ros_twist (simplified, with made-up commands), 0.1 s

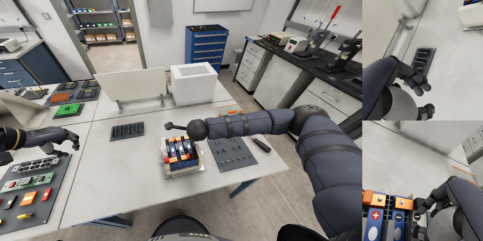R 487 -77 155, 1 2 -100, 97 -24 0, 9, tips 15 30 124, 15 63 125, 6 44 75, -10 41 66, -21 39 60. L 393 400 243, -1 0 -100, -82 57 0, 19, tips 15 -30 124, 24 -64 125, 7 -64 125, -10 -40 66, -22 -39 60. Base. Camera 129 -4 676, 67 -4 -74, -5 -100 0

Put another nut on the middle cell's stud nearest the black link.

right_twist: {linear: {x: -0.042, y: -0.243, z: -0.051}, angular: {x: -0.02, y: -0.01, z: -0.06}}
right_gripper: {position: 0.009}
right_thumb: {thumb_x: 0.000, thumb_y: 0.000, thumb_z: 0.000}
right_index: {index_x: 0.000, index_y: 0.000, index_z: 0.000}
right_middle: {middle_x: 0.000, middle_y: 0.000, middle_z: 0.000}
right_ring: {ring_x: 0.000, ring_y: 0.000, ring_z: 0.000}
right_little: {little_x: 0.000, little_y: 0.000, little_z: 0.000}
left_twist: {linear: {x: 0.000, y: 0.000, z: 0.000}, angular: {x: 0.00, y: 0.00, z: 0.00}}
left_gripper: {position: 0.019}
left_thumb: {thumb_x: 0.000, thumb_y: 0.000, thumb_z: 0.000}
left_index: {index_x: 0.000, index_y: 0.000, index_z: 0.000}
left_middle: {middle_x: 0.000, middle_y: 0.000, middle_z: 0.000}
left_ring: {ring_x: 0.000, ring_y: 0.000, ring_z: 0.000}
left_little: {little_x: 0.000, little_y: 0.000, little_z: 0.000}
cmd_vel: {linear: {x: 0.000, y: 0.000}, angular: {z: 0.00}}
